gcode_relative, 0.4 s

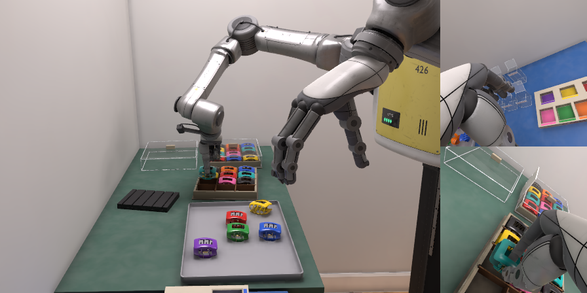R 471 -477 77, 2 2 -100, -40 -92 -3, 0, tips 17 40 134, 17 63 135, 7 49 67, -11 47 60. L 567 318 365, 0 0 -100, -100 0 0, 104, tips 9 10 133, 25 -112 135, 7 -113 135, -11 -113 131. Base. Camera 887 803 566, -32 -90 -29, -94 35 -2

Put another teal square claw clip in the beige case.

T1 G91 G1 X0.4 Y0.1 Z-29.6 A-0.3 B0.1 C0.1 S0.0
